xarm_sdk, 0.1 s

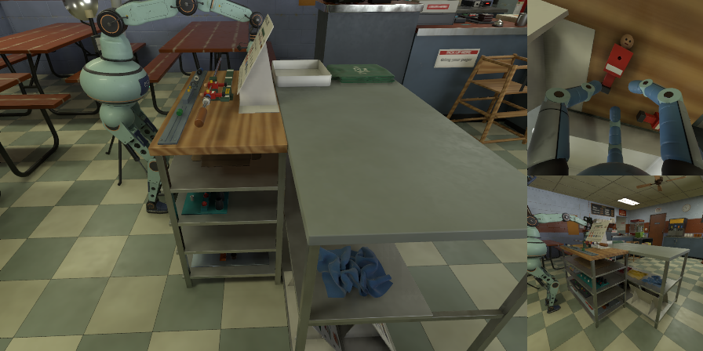R 667 64 881, -5 -7 -100, 22 97 -8, 46, tips 0 -31 147, 27 16 147, -27 16 147. Base. Camera 662 -1657 1332, 3 83 -56, 100 -3 0
arm.set_servo_cartesian([667.1, 64.5, 880.9, -175.6, -2.1, 167.1])
arm.set_gripper_position(275)
arm.move_thumb(0.0, -30.9, 146.6)
arm.move_index(26.7, 15.6, 146.6)
arm.move_middle(-26.9, 15.5, 146.8)
base.move(0.0, 0.0, 0.0)

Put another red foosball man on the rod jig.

arm.set_servo_cartesian([667.5, 60.4, 859.8, -175.8, -1.7, 167.6])
arm.set_gripper_position(276)
arm.move_thumb(0.0, -30.6, 146.2)
arm.move_index(26.9, 15.8, 146.7)
arm.move_middle(-26.5, 15.9, 146.9)
